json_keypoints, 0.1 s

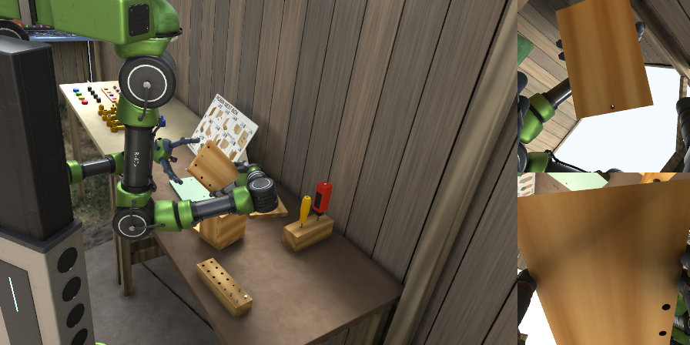R 372 -304 1115, 36 79 -49, -87 10 -48, 119, tips 0 -67 146, 12 69 147, -12 69 147. L 392 -147 1130, -24 -97 7, 63 -10 77, 126, tips 0 75 145, 12 -73 147, -12 -74 147. Base. Camera -684 -748 1781, 83 27 -48, 36 -93 11
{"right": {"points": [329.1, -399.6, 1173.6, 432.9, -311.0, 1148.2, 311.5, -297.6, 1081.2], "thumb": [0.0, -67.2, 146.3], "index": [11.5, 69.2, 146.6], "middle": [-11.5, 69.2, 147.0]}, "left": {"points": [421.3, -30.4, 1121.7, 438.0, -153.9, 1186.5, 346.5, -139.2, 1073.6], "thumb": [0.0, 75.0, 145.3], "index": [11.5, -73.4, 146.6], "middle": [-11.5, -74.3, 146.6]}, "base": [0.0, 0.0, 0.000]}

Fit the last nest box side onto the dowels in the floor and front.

{"right": {"points": [371.6, -361.8, 1153.9, 451.0, -252.4, 1159.0, 355.7, -250.5, 1078.7], "thumb": [0.0, -31.3, 149.6], "index": [11.5, 37.2, 150.7], "middle": [-11.5, 39.1, 151.4]}, "left": {"points": [416.4, -24.8, 1113.4, 444.3, -140.4, 1188.3, 343.8, -141.0, 1082.2], "thumb": [0.0, 75.2, 145.7], "index": [11.5, -73.7, 146.9], "middle": [-11.5, -73.5, 146.8]}, "base": [0.0, 0.1, 0.000]}
